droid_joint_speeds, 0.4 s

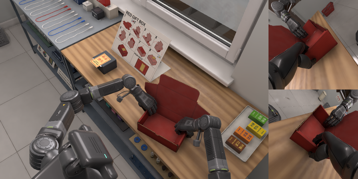R joints 75 31 -65 73 94 -76 -63, 564 -124 43, 12 -7 -99, -10 99 -8, 30, tips 16 27 124, 21 72 125, 4 72 125, -13 68 122, -27 70 109. L joints 71 33 -64 72 104 -68 -69, 567 108 35, 13 -13 -98, 7 99 -13, 3, tips 15 -43 122, 20 -62 125, 4 -61 124, -12 -60 120, -28 -60 109. Torso joints 232. Base. Camera -34 -258 1115, 50 38 -78, 60 -80 -1

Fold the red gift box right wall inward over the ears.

[0.00, -0.01, 0.00, -0.01, 0.00, 0.00, 0.00, 0.78, 0.000, 0.006, 0.000, 0.000, -0.007, 0.001, 0.000, -0.006, 0.000, 0.000, -0.007, 0.000, 0.000, -0.007, 0.000, 0.00, 0.00, 0.00, 0.00, 0.00, 0.00, 0.00, 1.00, 0.000, 0.000, 0.000, 0.000, 0.000, 0.000, 0.000, 0.000, 0.000, 0.000, 0.000, 0.000, 0.000, 0.000, 0.000, 0.000, 0.000, 0.000, 0.000]
